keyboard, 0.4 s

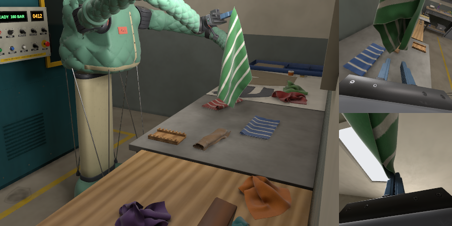R 302 36 1606, 72 -34 -61, 65 4 76, 2. L 348 357 1744, -19 46 -87, -98 0 21, 29. Base. Camera 1393, 1 32 95, 100 -2 0

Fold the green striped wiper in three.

R> x2
